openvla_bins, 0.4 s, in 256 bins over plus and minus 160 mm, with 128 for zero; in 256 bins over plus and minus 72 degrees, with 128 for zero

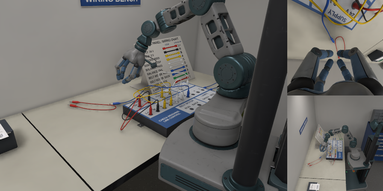R -97 -83 1058, -50 80 33, -79 -26 -56, 23, tips 0 -21 158, 21 0 158, 0 21 157, -21 0 158. Base. Camera 1317, 0 -91 -41

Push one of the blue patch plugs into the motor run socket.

99 157 141 146 98 122 37 128 128 128 128 128 128 128 128 128 128 128 128 128 128 128
